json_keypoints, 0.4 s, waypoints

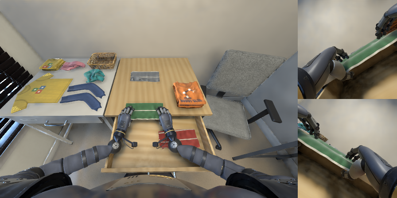R 475 -63 794, 78 25 -57, 56 13 82, 48, tips 15 17 124, 21 78 125, 4 81 125, -12 77 122, -28 79 109. L 472 112 792, 78 -22 -59, -58 11 -81, 55, tips 15 -16 124, 21 -81 125, 4 -91 125, -12 -83 122, -28 -84 109. Base. Head 0 52. Camera 125 0 1407, 61 0 -79, 0 -100 0
{"right": {"points": [381.1, -92.8, 862.7, 455.7, -67.0, 766.2, 493.6, -58.1, 821.7], "thumb": [15.0, 17.0, 123.9], "index": [21.1, 78.1, 125.2], "middle": [4.4, 81.5, 124.9], "ring": [-12.5, 77.4, 121.9], "little": [-27.8, 79.1, 109.3]}, "left": {"points": [378.9, 138.9, 862.4, 450.7, 116.3, 761.7, 494.1, 107.9, 822.6], "thumb": [15.1, -15.5, 124.5], "index": [21.0, -80.7, 125.3], "middle": [4.0, -90.8, 125.4], "ring": [-12.1, -82.5, 121.9], "little": [-27.5, -84.0, 109.3]}, "base": [0.0, 0.0, 0.000], "head": [0.001, 0.909]}

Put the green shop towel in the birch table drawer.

{"right": {"points": [379.4, -93.8, 868.1, 457.6, -67.2, 776.8, 488.4, -59.9, 822.1], "thumb": [16.1, 27.9, 123.3], "index": [21.1, 71.0, 125.2], "middle": [4.4, 76.1, 125.0], "ring": [-12.5, 73.3, 121.9], "little": [-27.9, 74.2, 109.3]}, "left": {"points": [376.9, 139.8, 867.6, 452.5, 116.4, 772.0, 488.6, 109.5, 822.8], "thumb": [15.1, -24.1, 123.5], "index": [21.0, -73.3, 125.3], "middle": [4.0, -83.7, 125.4], "ring": [-12.1, -76.4, 121.9], "little": [-27.5, -78.9, 109.1]}, "base": [-0.1, 0.0, 0.000], "head": [-0.001, 0.908]}
